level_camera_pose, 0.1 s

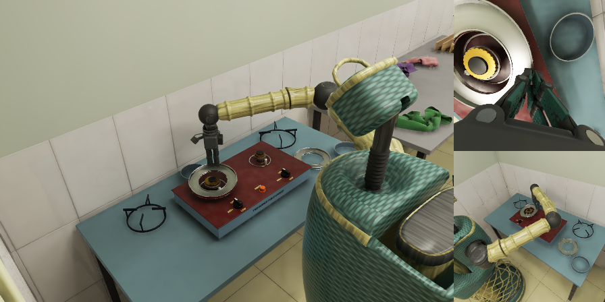R -112 935 1322, 0 100 0, 3 0 100, 5. Base. Camera 1080, -3 56 83, 100 6 0
R472734581500600500503500600005 B500500500

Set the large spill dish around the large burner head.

R472739581500600500503500600000
